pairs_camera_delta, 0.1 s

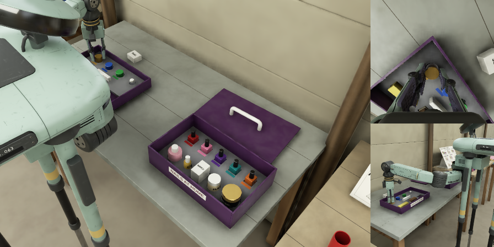R -370 -292 1487, -1 70 71, 99 -10 11, 30. Base. Camera 914, 1 -70 -71

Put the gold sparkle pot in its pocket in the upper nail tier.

position x=-1 y=+5 z=+4 grip=-5 | base forward=+0 left=+0 turn_left=+0.0
